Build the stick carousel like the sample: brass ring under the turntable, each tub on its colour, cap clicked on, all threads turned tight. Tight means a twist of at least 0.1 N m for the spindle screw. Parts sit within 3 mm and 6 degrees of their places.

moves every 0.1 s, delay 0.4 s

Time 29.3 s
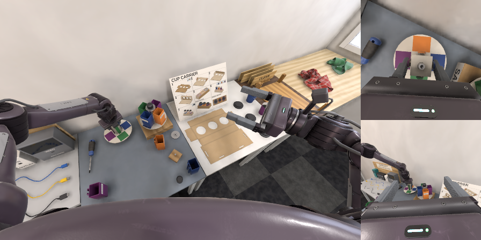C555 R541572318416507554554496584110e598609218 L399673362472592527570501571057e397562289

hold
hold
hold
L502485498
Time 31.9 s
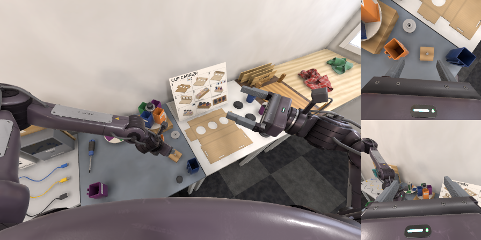C555 R541572318416507554554496584110e598609219 L487660319525592531578500437077e405555296

L523507484500513499500
L511502492500507499500
L502500497
hold
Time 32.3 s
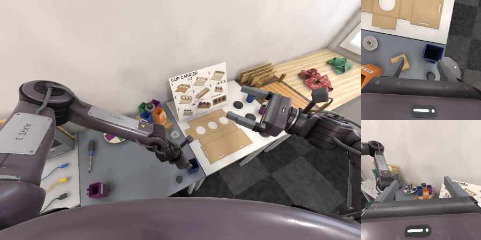C555 R541572318416507554554496584110e598609219 L510666306535592519546500411080e422560303

hold
hold
hold
hold
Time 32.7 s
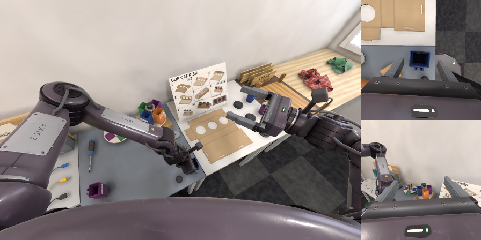C555 R541572318416507554554496584110e598609219 L516668302538591514535500406080e427562305

L498500499
hold
hold
hold
L501509501
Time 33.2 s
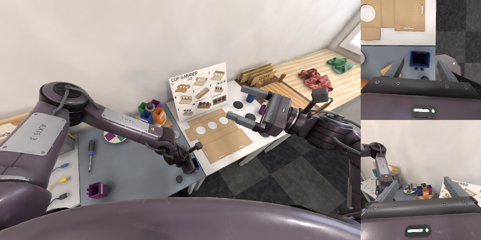C555 R541572318416507554554496584110e598609219 L516668302538591514535500406080e427562305

L503518502
L504522502
L504521501500501500490e512512499
L503517500e510509499
L502512500e507507499
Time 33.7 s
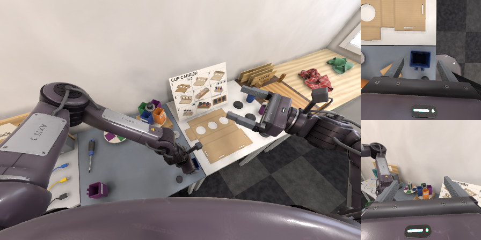C555 R541572318416507554554496584110e598609219 L516669303538591514535500406080e428563305

L500506500
hold
L499499499
L499499499501500500472
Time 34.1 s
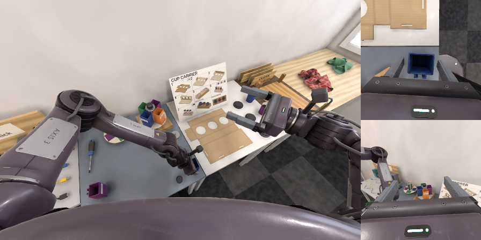C555 R541572318416507554554496584110e598609218 L518679303538592513534500406080e432569304

hold
hold
hold
hold
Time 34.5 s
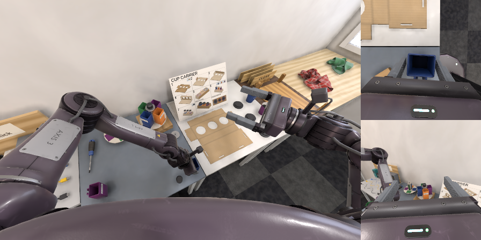C555 R541572318416507554554496584110e598609219 L519680304538592514534500406063e433570304

hold
L499486499
L495471501500499500500
L483464506500498500500
L470464511500497500500
L457470515500496500500
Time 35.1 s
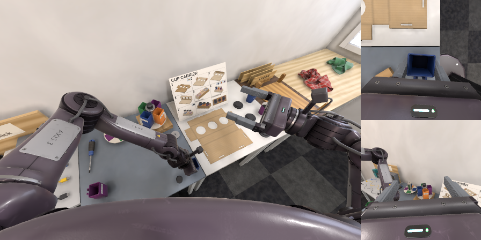C555 R541572318416507554554496584110e598609218 L518680303538592514534500406055e432568304

L449477519500495499500
L445480520499494500500e446485476
L445481521500494500500
L446482522500494500500e455488469
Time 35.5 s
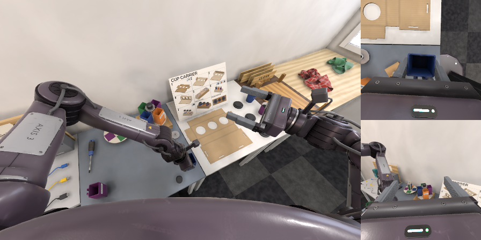C555 R541572318416507554554496584110e598609218 L511666306537592515537501407055e423560304

L447482523500494500500e459494465
L446483525500494501500
L446485528500494501500
L448487530500494500500
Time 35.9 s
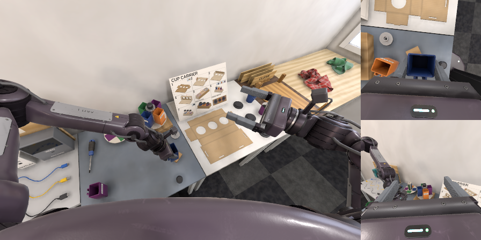C555 R541572318416507554554496584110e598609218 L489657315536591518545500410055e401551294

L449489532500494500500
L450491534500494500500
L451492536500494500500e497493495
L453494538500494501500
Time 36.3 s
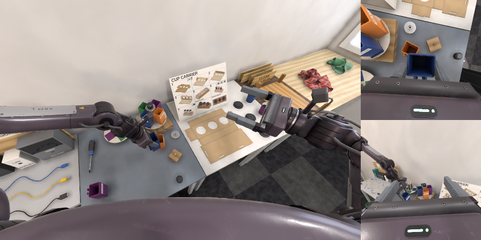C555 R541572318416507554554496584110e598609219 L465649327534592521553500415055e385548279

L454495540501494501500
L455496540501494500500
L456497540500495500500
L459499538500495501500
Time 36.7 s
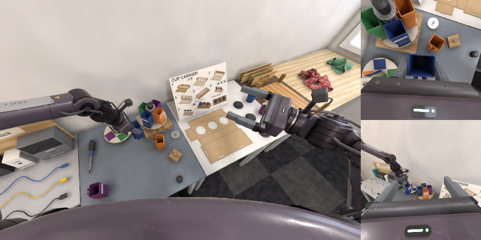C555 R541572318416507554554496584110e599609219 L443646342533591524560499420055e381545273

L464501534500495501500
L474505524501496500500
L484509514501497500500
L492506506
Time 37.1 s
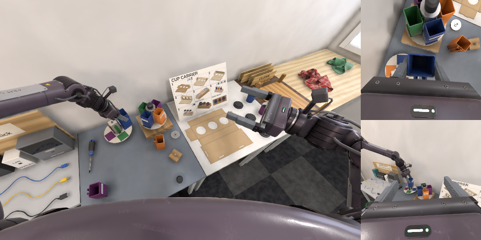C555 R541572318416507554554496584110e599609219 L423644360531591526567499425055e384545277

hold
hold
hold
hold
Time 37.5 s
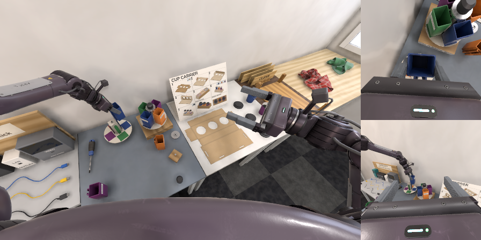C555 R541572318416507554554496584110e598609218 L411647372529591528571499429055e389548283

hold
hold
L502499498
hold
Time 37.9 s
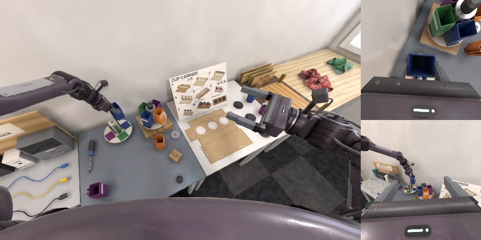C555 R541572318416507554554496584110e598609218 L410647373529591529571500430055e389548284

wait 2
L500500499
L500501500
L500502499
L500503499
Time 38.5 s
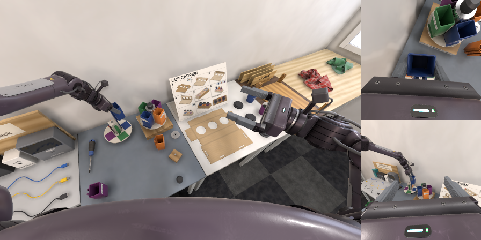C555 R541572318416507554554496584110e598609218 L410647372529591529571500430055e389548283

L500503499
L500503498
L500503498
L500504498
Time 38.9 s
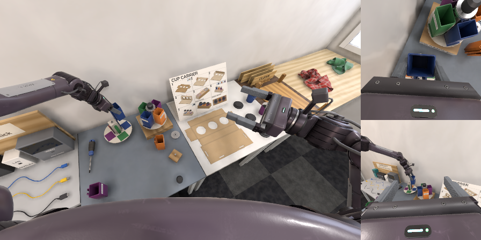C555 R541572318416507554554496584110e598609218 L410648372529591529571500430055e390549284

L500504499
L500505499
L501506498500500501500
L500499499500500500500
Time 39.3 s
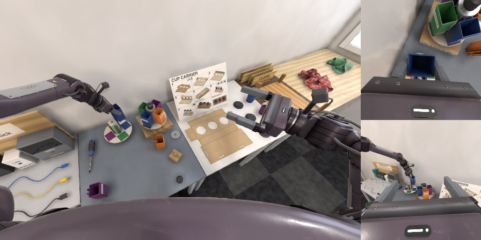C555 R541572318416507554554496584110e599609218 L410650372529591529571500430055e390550284

hold
hold
hold
hold
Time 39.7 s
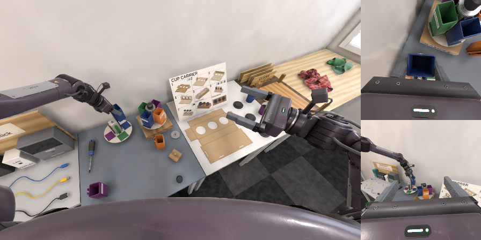C555 R541572318416507554554496584110e598609219 L410651373528592529571500430055e390550285

hold
L501499498500500501500
L500497498
L500496498
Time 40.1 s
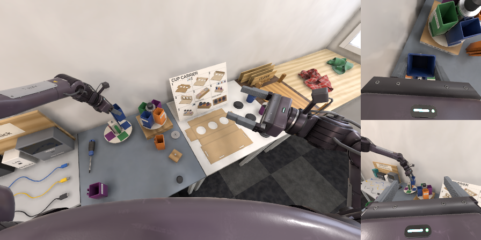C555 R541572318416507554554496584110e599609218 L410651373529591529571500430055e390550284

L500498498
L500500498
L500502498
L500504499
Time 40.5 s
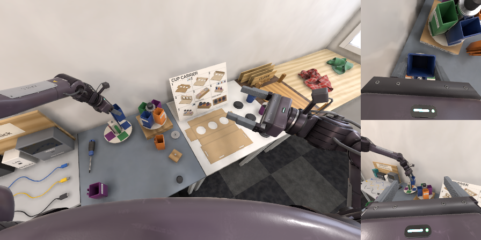C555 R541572318416507554554496584110e598609218 L410650372528592529571500430055e390550284

L501505499
L501504499
hold
L500499499
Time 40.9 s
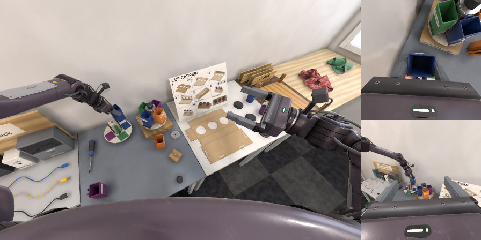C555 R541572318416507554554496584110e598609218 L410651372528592529571500430055e390550284

L500499499
hold
hold
hold
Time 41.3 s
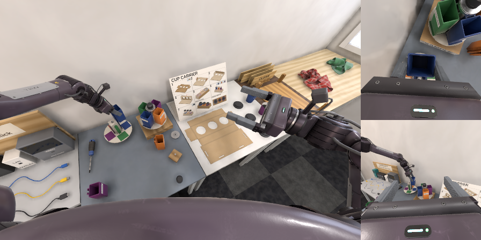C555 R541572318416507554554496584110e598609219 L410652373528592529571500430055e390551285

hold
hold
L501498498
L501496498
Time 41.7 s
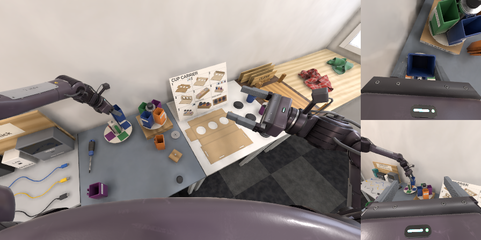C555 R541572318416507554554496584110e599609218 L410652372528592529571500430055e390551284

L500497499
L500499499
L501502498
L501504499
L500503499
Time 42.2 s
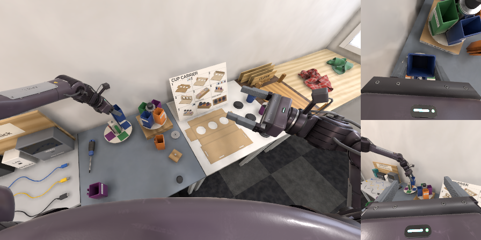C555 R541572318416507554554496584110e599609218 L410651372528592529571500430055e390550284

hold
hold
hold
hold
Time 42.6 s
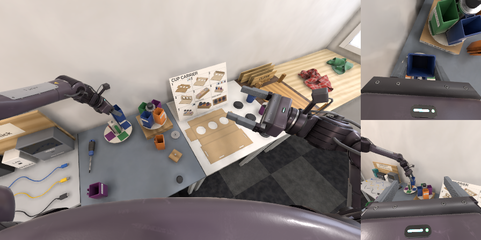C555 R541572318416507554554496584110e598609218 L410652372528592529571500430055e390551285

L501509499
L501520499
L500526499
L500526499
L500526498
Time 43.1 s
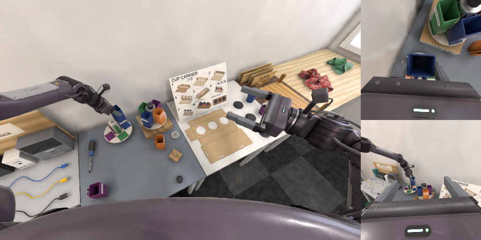C555 R541572318416507554554496584110e598609218 L410653372528592529571500430055e390551285

L500524498
L500518498
L501511499500499500516
L501505499
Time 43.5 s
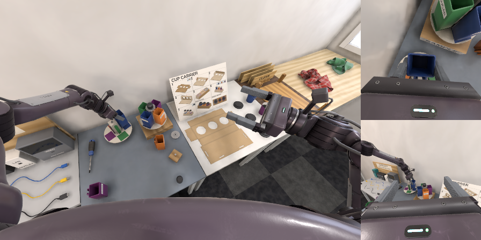C555 R541572318416507554554496584110e599609218 L410665372528592528571500430055e394558287

hold
hold
hold
hold
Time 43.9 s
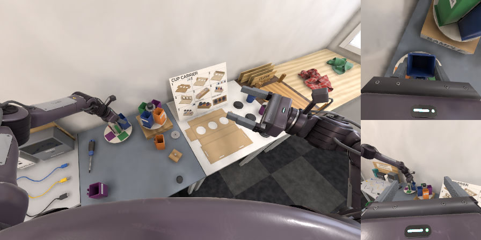C555 R541572318416507554554496584110e598609218 L410672372528592529572500430055e397563289

hold
hold
hold
L500498499
hold
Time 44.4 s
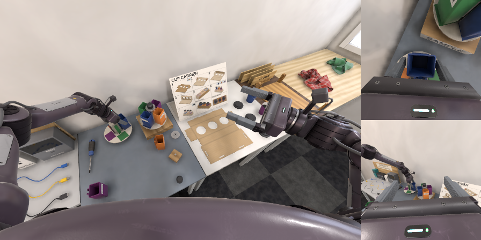C555 R541572318416507554554496584110e598609218 L410673372528592529572500430071e397564289

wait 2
L498484497
L497470495500499500500
L496461489500494500500
L496462481500487500500
L497472474500478500500
